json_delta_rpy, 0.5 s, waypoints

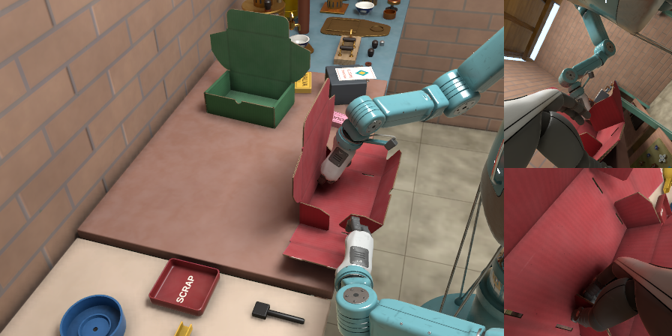R 482 -77 13, 19 -58 -80, 43 78 -46, 3, tips 17 31 125, 20 46 121, 5 53 123. L 388 207 60, 27 -59 -76, -1 79 -61, 78, tips 16 1 124, 21 -93 125, 4 -92 125. Base. Camera 327 897 849, 28 -72 -64, -95 -32 -5

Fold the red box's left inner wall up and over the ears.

{"right": {"position": {"x": -3.6, "y": -5.5, "z": -15.1}, "rotation": {"roll": -1.1, "pitch": 1.8, "yaw": -0.3}, "grip": 0.00, "thumb": {"thumb_x": -1.4, "thumb_y": 19.8, "thumb_z": -6.4}, "index": {"index_x": 0.1, "index_y": 1.6, "index_z": 0.5}, "middle": {"middle_x": -0.9, "middle_y": 1.2, "middle_z": 0.1}}, "left": {"position": {"x": 1.5, "y": -68.3, "z": 83.8}, "rotation": {"roll": -0.3, "pitch": -2.1, "yaw": 1.8}, "grip": 0.78, "thumb": {"thumb_x": -0.8, "thumb_y": -3.6, "thumb_z": 1.0}, "index": {"index_x": -0.1, "index_y": 0.0, "index_z": 0.0}, "middle": {"middle_x": 0.0, "middle_y": -0.2, "middle_z": 0.0}}, "base": {"forward": 0.0, "left": -0.1, "turn_left": 0.0}}
